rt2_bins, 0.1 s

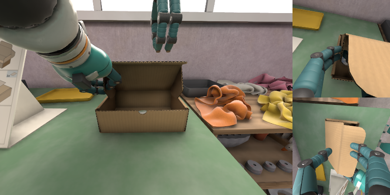R 489 -32 1075, 15 1 -99, -97 -18 -15, 44, tips 0 -32 145, 12 30 146, -12 30 146. L 486 111 968, 81 3 -59, 12 -99 11, 0, tips 0 8 144, 12 -6 146, -12 -7 147. Base. Head 0 22. Camera 200 0 1051, 93 0 -37, 0 -100 0

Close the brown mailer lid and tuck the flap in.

0 128 137 123 129 126 119 166 128 128 128 128 128 128 128 128 128 128 128 128 128 128 128 254 128 128 128 128 128 128 128 128 128 128 128 128 128 128
